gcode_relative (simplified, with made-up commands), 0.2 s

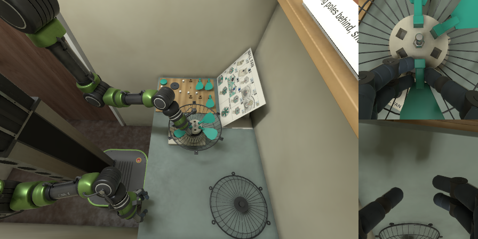R 374 -240 107, 34 7 -94, -21 98 -1, 34, tips 0 -26 146, 12 25 146, -12 25 147. L 560 106 163, 36 20 -91, 42 -91 -4, 7, tips 0 13 145, 12 -11 147, -12 -11 146. Base. Camera 521 -272 877, -1 51 -86, 100 3 0

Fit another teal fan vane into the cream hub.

T1 G91 G1 X0.0 Y0.0 Z0.0 A0.0 B0.0 C0.0 S34.1
T2 G91 G1 X0.0 Y0.0 Z0.0 A0.0 B0.0 C0.0 S6.4
T2 M100 (thumb) 0.0 10.6 3.8
T2 M100 (index) 0.0 -9.6 3.1
T2 M100 (middle) 0.0 -8.6 2.6
